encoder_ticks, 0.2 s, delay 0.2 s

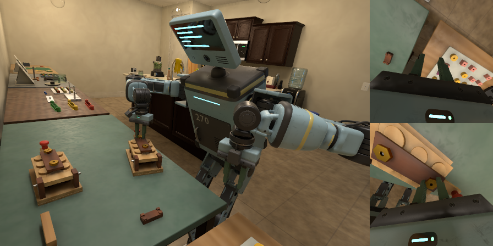R joints 113 57 -93 133 -92 88 -136, 366 -224 109, 0 0 -100, 53 -85 0, 25. L joints 119 77 -87 130 -83 96 -111, 361 342 172, 0 0 -100, -27 96 0, 34. Torso joints 436. Base. Camera 831 620 512, -64 -71 -31, -76 64 10
3337,2696,992,3559,1002,3047,502,25,3405,2927,1063,3532,1107,3142,786,34,436,0,0,2048

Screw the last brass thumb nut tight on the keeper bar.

3324,2696,1006,3559,999,3055,799,0,3405,2927,1063,3532,1107,3142,786,34,436,0,0,2048
